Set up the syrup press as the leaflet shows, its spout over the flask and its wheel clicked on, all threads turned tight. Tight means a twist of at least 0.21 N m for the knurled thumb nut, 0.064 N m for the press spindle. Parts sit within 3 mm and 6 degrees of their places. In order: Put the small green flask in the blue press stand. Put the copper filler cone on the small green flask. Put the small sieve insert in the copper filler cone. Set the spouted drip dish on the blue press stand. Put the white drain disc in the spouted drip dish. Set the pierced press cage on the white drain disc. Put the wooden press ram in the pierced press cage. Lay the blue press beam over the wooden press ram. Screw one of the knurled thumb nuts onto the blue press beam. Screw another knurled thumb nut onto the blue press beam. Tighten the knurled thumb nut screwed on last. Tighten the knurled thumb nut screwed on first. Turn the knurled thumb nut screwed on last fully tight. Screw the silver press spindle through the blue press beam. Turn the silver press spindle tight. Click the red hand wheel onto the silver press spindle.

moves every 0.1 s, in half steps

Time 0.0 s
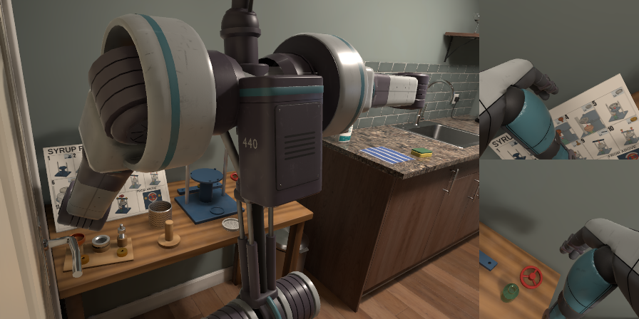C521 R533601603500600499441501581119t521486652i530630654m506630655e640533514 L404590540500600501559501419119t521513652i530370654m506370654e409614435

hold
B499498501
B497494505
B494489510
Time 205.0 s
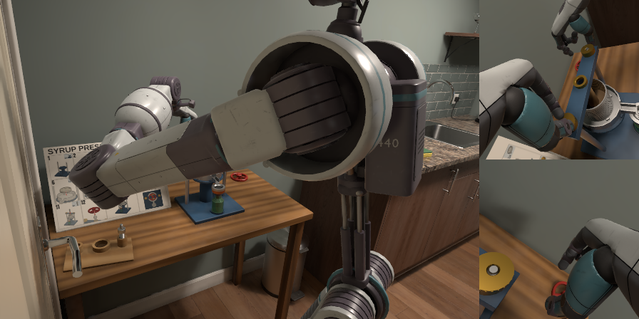C521 R504625596500600500440500580031t521522653i522594654m508554593e636562568 L458603549500600501467501405000t532456651i524428653m509444579e431583417

hold
R500500500
hold
Lt498466484
Lt496476490i505525489m500500502
Lt492498498i501503498m500504505
Lt490515502i498485502m500501511
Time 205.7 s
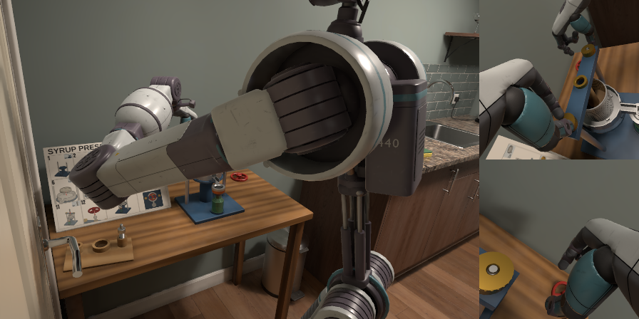C521 R505625596500600500440500580031t521522653i522594654m508554593e636562568 L458603549500600501467501405000t532456651i524428653m509446581e431583417

Lt489520503i497481502m500500507
Lt493519502i497482502m500500504
L500502500500500500500t498508501i499493501m500500503
Lt500501500i500499500
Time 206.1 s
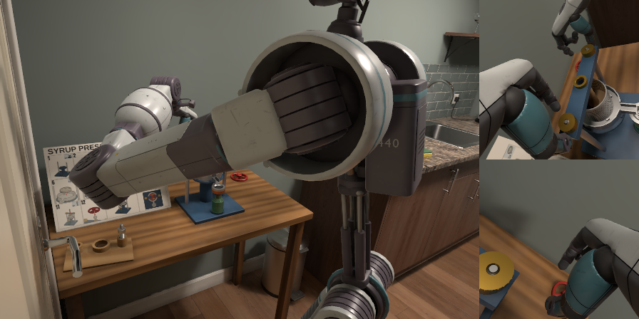C521 R505625596500600500440500580031t521522653i522594654m508554593e636562568 L458603549500600501467501406027t520475653i522409655m509447589e431583417

Lm500500503
Lm500499503
hold
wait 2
L502500499500486500500
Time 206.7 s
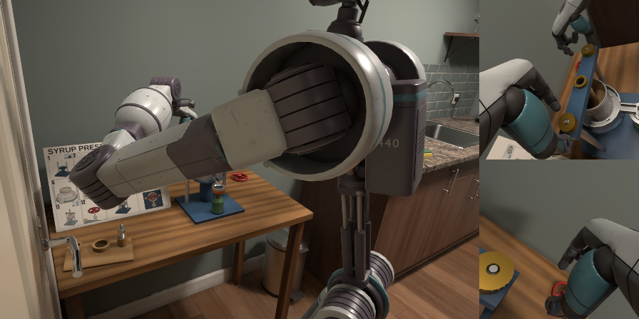C521 R505625596500600500440500580031t521522653i522594654m508554593e636562568 L458603549500600501467501406027t521475653i522409655m509445593e431583417

L502500499500470500500
L503500497503464500500
L503500497503464500500
L502500499501464502500
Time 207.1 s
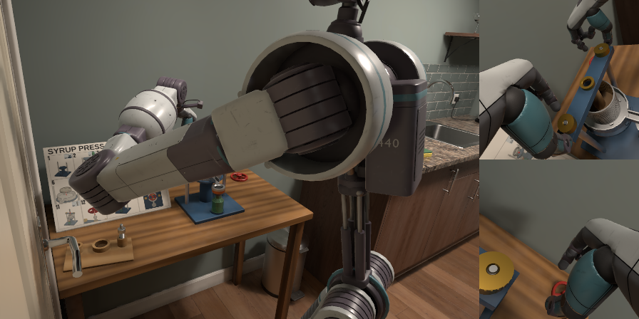C521 R505625596500600500440500580031t521522653i522594654m508554593e636562568 L458603548500600502489502401027t521475653i522409655m509445593e432585415

L503500500501462502500
L503502500501464502500
L503502500501464502500
L502500499501464502500
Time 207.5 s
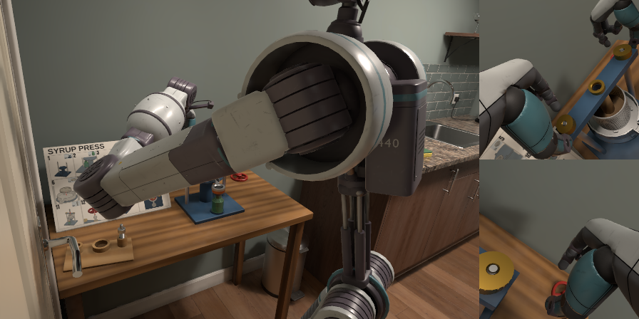C521 R505625596500600500440500580031t521522653i522594654m508554593e636562568 L458603548499600503515503401027t521475653i522409655m509445593e434588416

L502500499501464502500
L502502499501464502500
L504500499501464502500
L504502499501464502500e514508520
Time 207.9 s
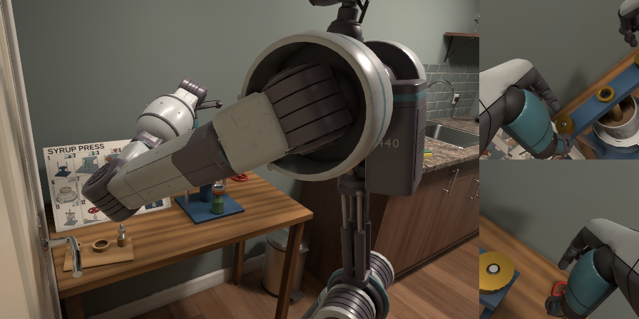C521 R505625596500600500440500580031t521522653i522594654m508554593e636562568 L459603548498600504540504409027t521475653i522409655m509445593e437591418

L502500499501464502500
L502500499501464502500
L504500499501466502500
L503502500498478501500
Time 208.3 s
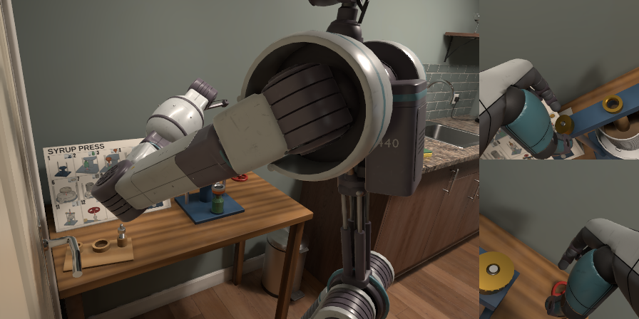C521 R505625596500600500440500580031t521522653i522594654m508554593e636562568 L459603548497600505560505420027t521475653i522409655m509445593e440594423

hold
hold
hold
hold
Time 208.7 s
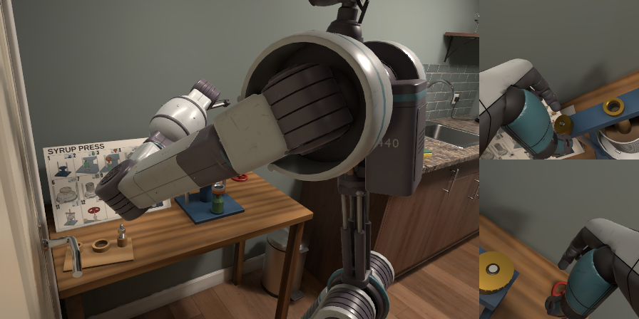C521 R505625596500600500440500580031t521522653i522594654m508554593e636562568 L459603548497600504565505424027t521475653i522409655m509445593e441594424

hold
L502502499
L500506497
L500508497
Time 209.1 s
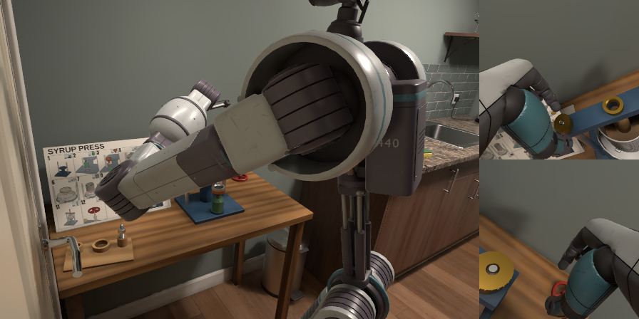C521 R505625596500600500440500580031t521522653i522594654m508554593e636562568 L459604547497600504565505424027t521475653i522409655m509445593e441594424

L500506500
L500504500
hold
L500502500
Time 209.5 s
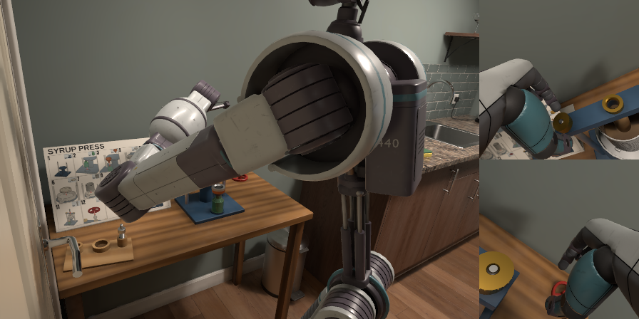C521 R505625596500600500440500580031t521522653i522594654m508554593e636562568 L459605547497600504565505424027t521475653i522409655m509445593e441594423

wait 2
Lt500496500i500503500
Lt500495500i500505500
Lt500495500
Lt500496500i500505500
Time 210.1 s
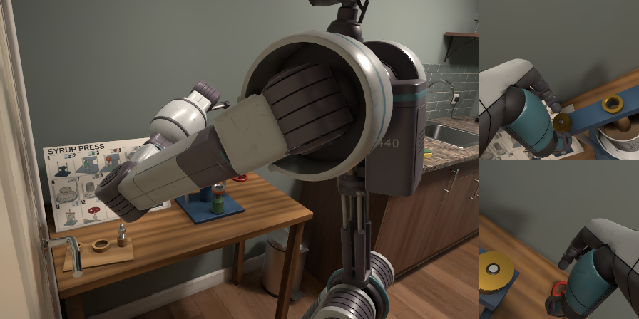C521 R505625596500600500440500580031t521522653i522594654m508554593e636562568 L459605547497600504565505424020t521470653i522413655m509445593e441594423

Lt500496500i500505500
Lt500496500i500505500
Lt500496500i501505500
Lt501500500i500501500
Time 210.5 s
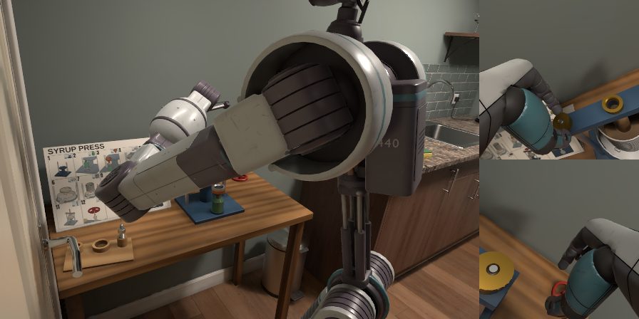C521 R505625596500600500440500580031t521522653i522594654m508554593e636562568 L459605547497600504565505424015t521467654i523418655m509445593e441594423

Lt501495499i501505499m500500499
Lt501490497i502511497m500501496
Lt501486496i502514496
Lm500500496
Lt501486497i502514497m500500496
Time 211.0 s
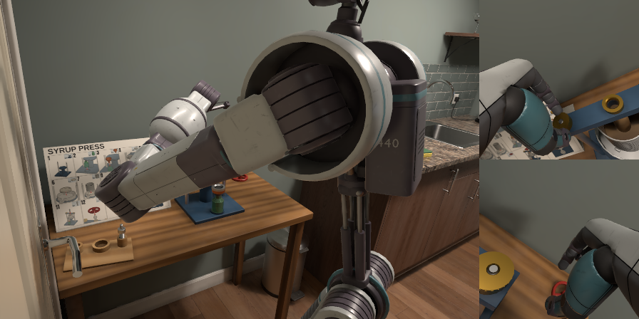C521 R505625596500600500440500580031t521522653i522594654m508554593e636562568 L459605547497600504565505424012t522466653i523420655m509446589e441594423

Lm500500496
Li502514496m500500496
hold
Lm500500496
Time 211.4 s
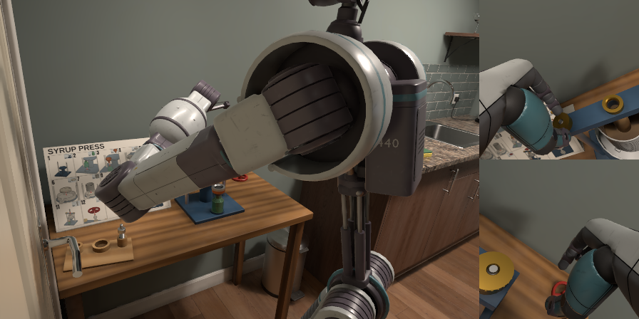C521 R505625596500600500440500580031t521522653i522594654m508554593e636562568 L459605547497600504565505424012t521466653i523420655m509446584e441594423

Lt502475492i504524492
Lt504460484i507538483m500499497
L500500500500506500500t506455480i509543479
L500498500502516499500t506455480i509544478m500499498
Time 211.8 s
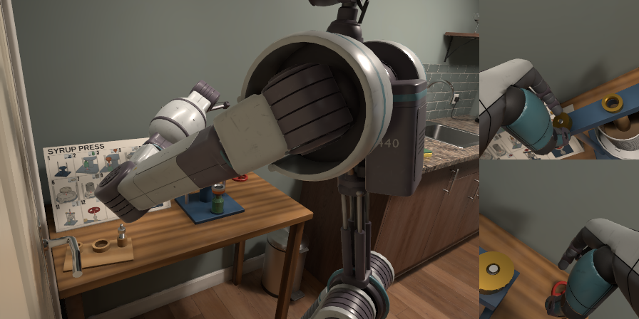C521 R505625596500600500440500580031t521522653i522594654m508554593e636562568 L459605547497600504563505422011t522464653i523420655m509445580e441594423

L500498500502524499500
L500500500500528500500
L501500502500530500500e481486480
L503500503502530499500
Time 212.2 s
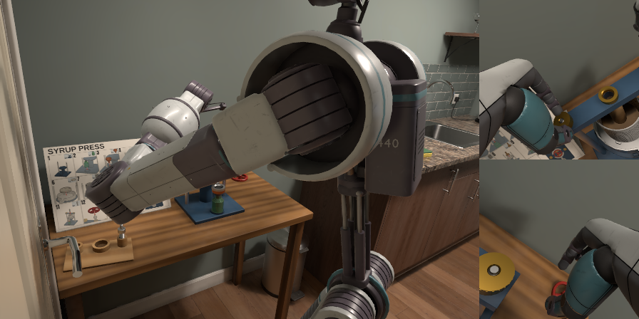C521 R504625596500600500440500580031t521522653i522594654m508554593e636562568 L459605547497600504547505412011t527464653i523420655m509444579e438593419

L503500503502526499500t500456480i509544478
L504500502502518499500
L505500503500512500500
L505500503500510500500t496456480
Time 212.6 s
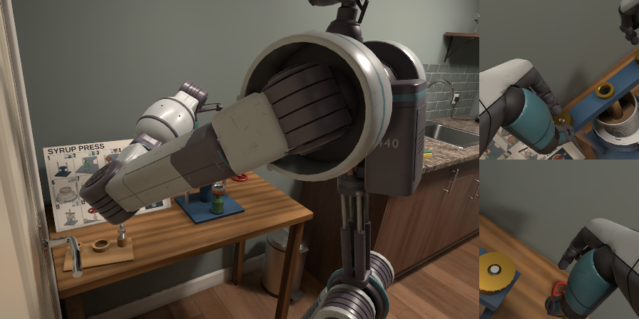C521 R504625596500600500440500580031t521522653i522594654m508554593e636562568 L458605547498600505538505408011t529464653i523420655m509444579e436592416

L501500502500498500500
hold
Lt494456481i509545478
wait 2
Rt501502500i500498500 Lt496472490i505529489
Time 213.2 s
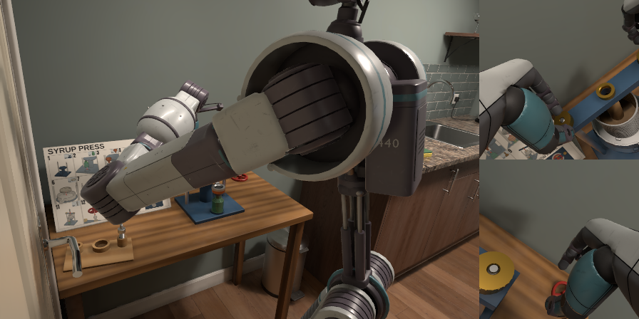C521 R505625596500600500440500580031t521522653i522593654m508554593e636562568 L458605547498600505540505409011t529464653i523420655m509444579e436592417

Rt501503500i500497500 L503502503t499495499i501505499
Rt502515498i502485498m500500497 Lt500501500i500499500
Rt500501500i500499500m500500501 L503500500
Rt500506499i500494499m500500499 Lt499500500
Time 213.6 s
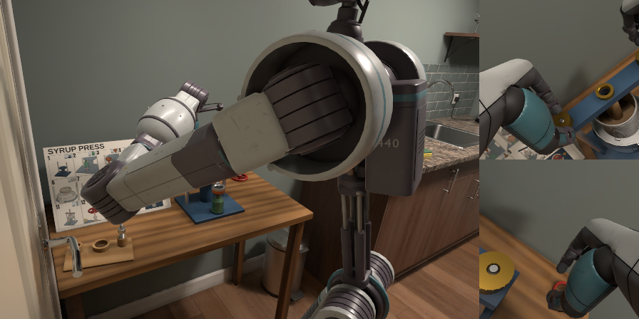C521 R505625596500600500440500580020t522530652i523586654m508554592e636562568 L459605547498600505540505408015t529466653i523417655m509444579e436592417

Rt499495501i499506501m500500502 L500498500i500500499
Lt500503500i500497500
R500494497m500500501 L500492500t497508500i499493500m500501506
R496470483500496500500 L500478500t494512500i499490500m500500507
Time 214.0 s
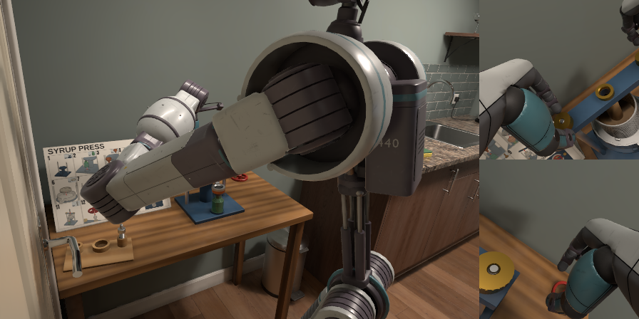C521 R505624595500600500440500580025t521527653i522590655m509554593e636561568 L459604547498600505539505408023t527472653i522412655m509445583e436592417

R492442465501492502500 L501458504t494508500m500500507
R490420451504488502500 L503432516m499500507
R494416440504482502500 L506412526i500499500m499501506
R490420432503480503500 L503396531499500498500t499500500e492438559
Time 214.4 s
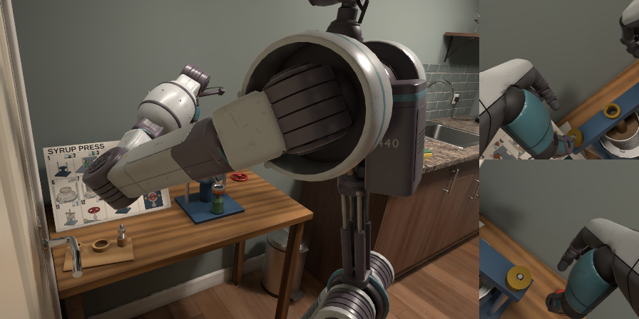C521 R503608585498600503432496573025t521526653i522590655m509554593e637557568 L459589551498600505539505408031t522478653i522406655m508446591e435586423

R484434428501480502500 L497390528m500500502e489430556
R471464428500486500500 L485384520497500500500e486428548
R463490437 L478386511e473410533
R472504463 L465388505499500498500m500500501e463396515
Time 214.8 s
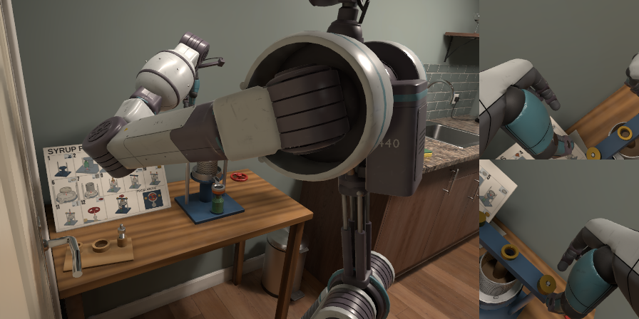C521 R497602571497600503426496568025t521526653i522590655m509554593e633559570 L457566554498600503539504408031t522478653i522406655m508446592e432570433

R487498487 L457386499e459384501
L452388496499500498500e464388494
L448394494e473406496
L444396495499500498500
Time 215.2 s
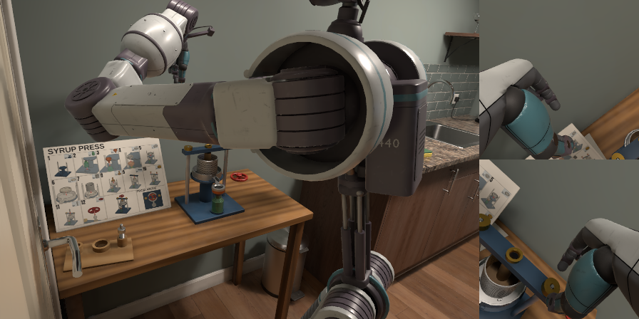C521 R497602571498600503427496568025t521526653i522590655m509554593e631561570 L447543553499600502539503408031t522478653i522406655m508446593e425548433

L435402497
L429404505
L427408509499500498500
L431422514
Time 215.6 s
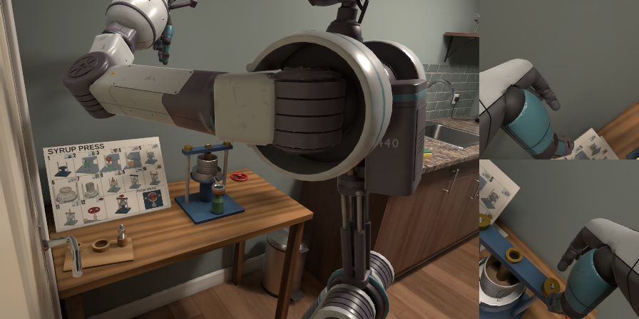C521 R496602571498600503427496568025t521526653i522590655m509554593e631561570 L432524554501600501539501408031t522478653i522406655m508446593e424534435

L438442516
L462470511
L484488503
hold
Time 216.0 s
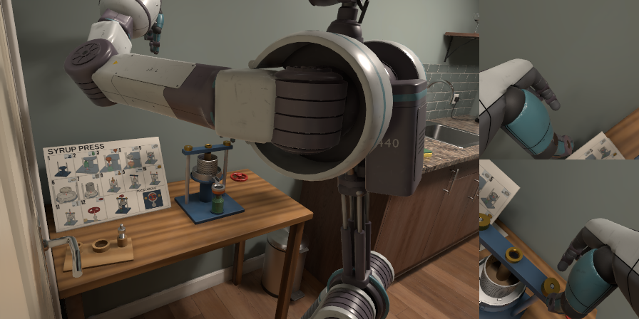C521 R496602571498600503427496568025t521526653i522590655m509554593e631561570 L426518556501600501539500408031t522478653i522406655m508446593e425528437

L500500500
hold
hold
hold
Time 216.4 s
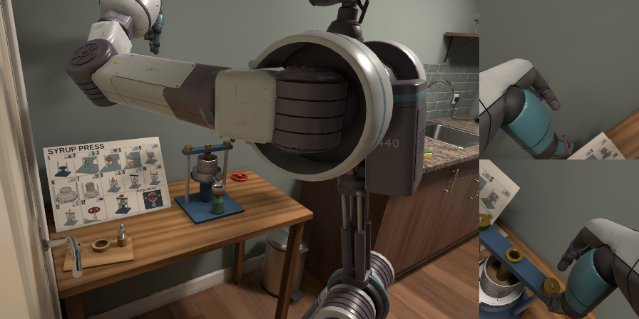C521 R496602571498600503427496568025t521526653i522590655m509554593e631561570 L426518556500600501539501408031t522478653i522406655m508446593e425528437

L500502500
hold
hold
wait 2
R500504500
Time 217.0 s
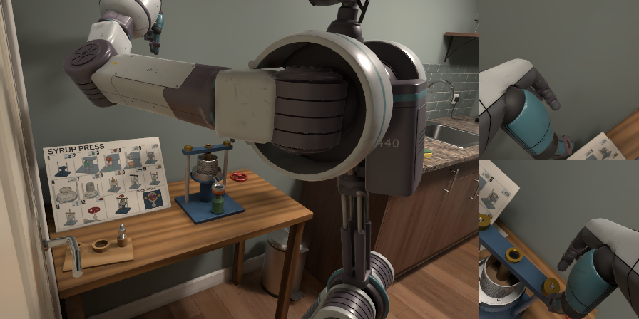C521 R496602571498600503427496568025t521526653i522590655m509554593e631561570 L426518556500600501539501408031t522478653i522406655m508446593e424528436

R500508500
R502510499
R502508499
R502508499501498502500
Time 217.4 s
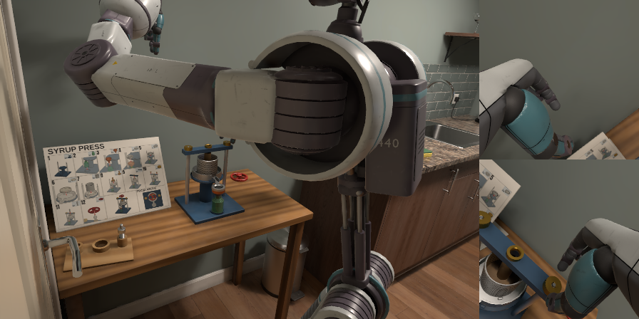C521 R497603571498600503427496568025t521526653i522590655m509554593e631561570 L426518556500600501539501408031t522478653i522406655m508446593e424528436

R500508500
R501510502
R501508502
R502508499
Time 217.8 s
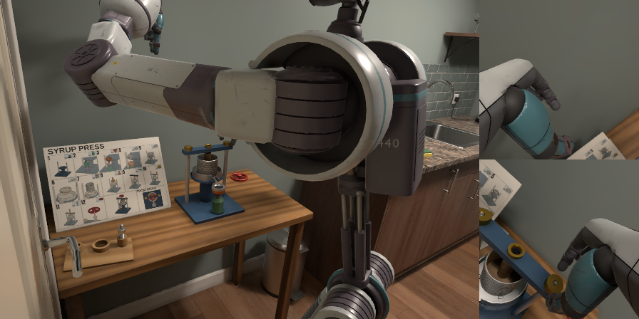C521 R497605571497600503426495567025t521526653i522590655m509554593e632561569 L426518556500600501539501408031t522478653i522406655m508446593e424528436

R502508499
R500508500
R500508500
hold
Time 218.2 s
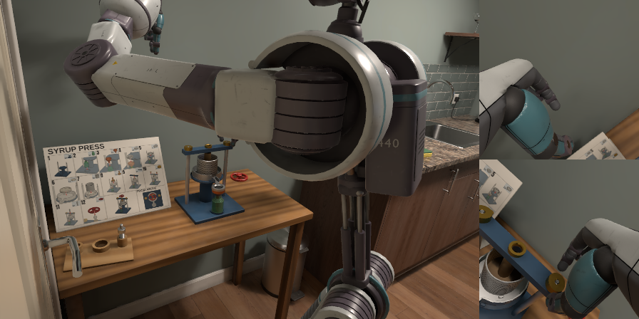C521 R497606571497600504426495567025t521526653i522590655m509554593e633562569 L426518556500600501539501408031t522478653i522406655m508446593e424528436

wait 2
Rt500502500i500499500
Rt500505500i500496500
hold
Rt500504500i500495500
